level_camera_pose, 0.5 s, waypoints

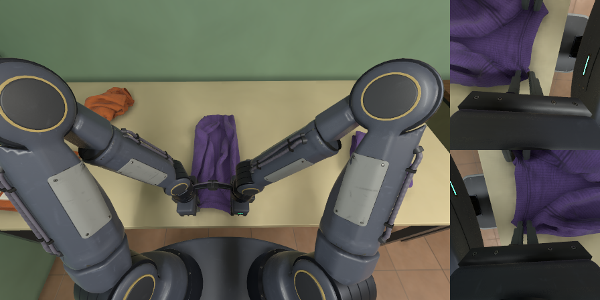R 29 664 244, -14 99 5, 0 -5 100, 7. L -97 664 242, 14 99 4, 1 4 -100, 17. Base. Head 0 54. Camera 681, 0 81 58, 100 0 0
R507666311486599505500495600007 L476666311514599504501504400017 B500500500 E500500

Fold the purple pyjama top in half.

R507666312486599504500496600002 L476667312514599504501504400007
